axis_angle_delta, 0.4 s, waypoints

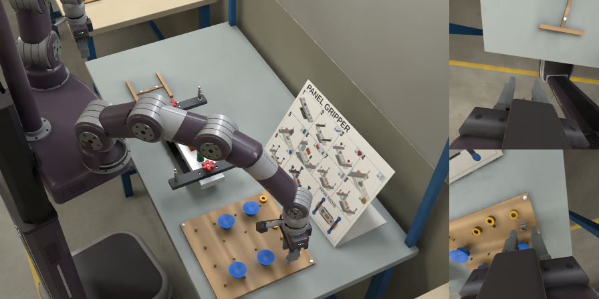R 379 -594 62, 0 0 -100, -32 -95 0, 30. L 261 408 167, 0 0 -100, -21 -98 0, 37. Base. Camera -271 -1192 1448, 39 54 -74, 82 -58 0

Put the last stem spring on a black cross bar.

right position: 0.0 0.1 -3.5; rotation: 0.29 -0.07 -0.95 0.4
left position: 0.0 0.0 0.0; rotation: -0.77 0.63 -0.11 0.1
